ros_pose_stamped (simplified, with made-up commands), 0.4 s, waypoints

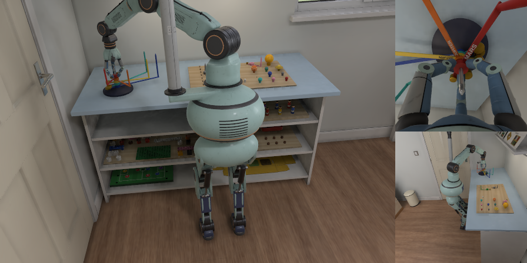R 408 511 879, -1 2 -100, 33 94 2, 23, tips 0 -19 146, 15 10 146, -18 11 146. Base. Camera -1275 254 1536, 84 -9 -54, -14 -99 -5
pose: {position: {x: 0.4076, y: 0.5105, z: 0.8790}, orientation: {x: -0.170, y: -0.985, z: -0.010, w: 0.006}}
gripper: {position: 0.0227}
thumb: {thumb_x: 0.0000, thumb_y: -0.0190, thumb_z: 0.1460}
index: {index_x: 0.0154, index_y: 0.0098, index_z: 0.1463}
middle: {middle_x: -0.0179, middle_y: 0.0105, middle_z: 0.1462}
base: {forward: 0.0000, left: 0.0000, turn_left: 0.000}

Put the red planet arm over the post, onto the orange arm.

pose: {position: {x: 0.4076, y: 0.5104, z: 0.8769}, orientation: {x: -0.170, y: -0.985, z: -0.010, w: 0.005}}
gripper: {position: 0.0307}
thumb: {thumb_x: 0.0000, thumb_y: -0.0240, thumb_z: 0.1465}
index: {index_x: 0.0196, index_y: 0.0120, index_z: 0.1466}
middle: {middle_x: -0.0220, middle_y: 0.0132, middle_z: 0.1464}
